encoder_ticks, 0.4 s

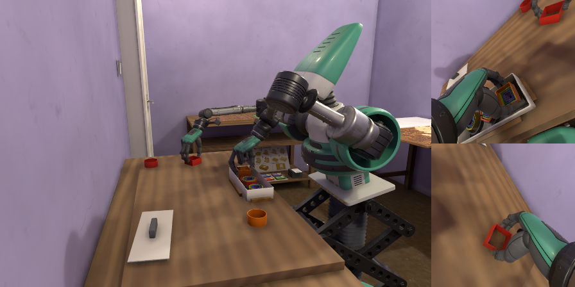R joints 123 84 -109 100 106 -54 -24, 541 -377 873, 1 0 -100, 83 56 1, 56, tips 15 11 124, 24 82 125, 6 82 125, -10 40 66, -22 39 59. L joints 136 1 -103 117 79 -81 117, 370 -115 892, 0 2 -100, -100 2 0, 46, tips 15 -14 124, 24 -76 126, 6 -76 125, -10 -43 56, -22 -41 51. Torso joints 156. Base. Camera 681 980 1282, -18 -95 -24, -98 19 -3
3444,3004,803,3186,3250,1438,1780,56,15,11,124,24,82,125,6,82,125,-10,40,66,-22,39,59,3590,2057,871,3385,2944,1127,3376,46,15,-14,124,24,-76,126,6,-76,125,-10,-43,56,-22,-41,51,156,0,0,2048

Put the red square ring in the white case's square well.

3445,3004,804,3186,3250,1437,1780,39,15,24,123,23,76,125,6,74,124,-10,40,61,-20,39,55,3598,2053,864,3383,2947,1137,3380,31,15,-27,122,23,-70,125,6,-70,124,-10,-43,56,-21,-41,51,155,0,0,2048
